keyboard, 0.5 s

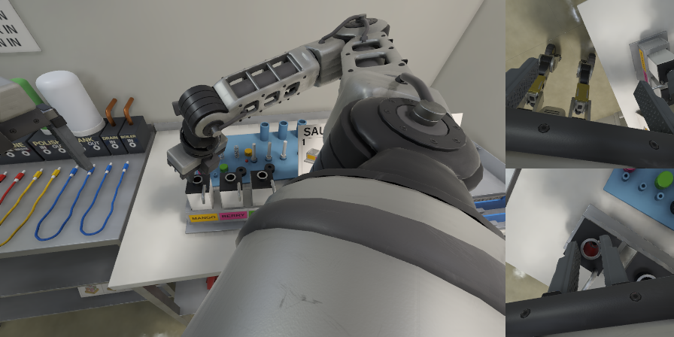R -135 360 337, -29 92 25, 65 0 76, 24. L -272 206 162, 0 100 0, 49 0 87, 110. Base. Head -61 46. Camera 541, 0 72 70, 100 0 0

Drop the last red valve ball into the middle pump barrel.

R> d31 f18 w59 k1 q14 l9
